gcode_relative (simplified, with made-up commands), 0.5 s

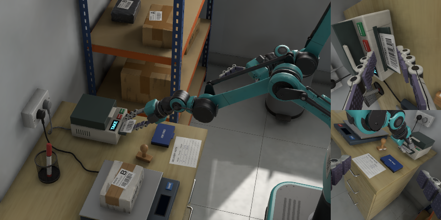R 542 -44 205, 69 67 -29, 70 -71 4, 116. L 898 114 69, 76 0 -65, -65 0 -76, 40. Camera 429 1486 1516, 17 -70 -69, -97 -25 2

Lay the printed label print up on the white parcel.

T2 G91 G1 X0.1 Y-0.1 Z5.8 A0.0 B0.1 C0.0 S0.4
